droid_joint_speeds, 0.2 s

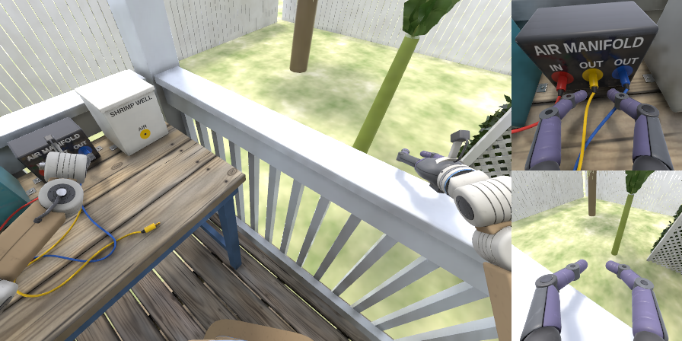R joints 15 17 -3 113 -16 -60 119, 567 -308 986, 90 0 -43, 0 -100 1, 27, tips 0 -22 146, 0 22 147. L joints 11 37 -7 88 29 -65 127, 464 638 877, 46 68 -57, 83 -56 0, 30, tips 0 24 146, 0 -23 147. Torso joints 511. Base. Head 10 48. Camera 98 15 1379, 66 11 -75, 17 -99 0

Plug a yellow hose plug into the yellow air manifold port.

[0.00, 0.00, 0.00, 0.00, -0.01, -0.01, 0.00, 0.78, 0.000, 0.000, 0.000, 0.000, 0.000, 0.000, -0.73, -0.19, 0.89, 0.94, -0.85, 0.07, -0.13, 0.78, 0.000, -0.005, 0.000, 0.000, 0.008, 0.001, -0.002, 0.000, 0.000, 0.00, 0.00, 0.00]
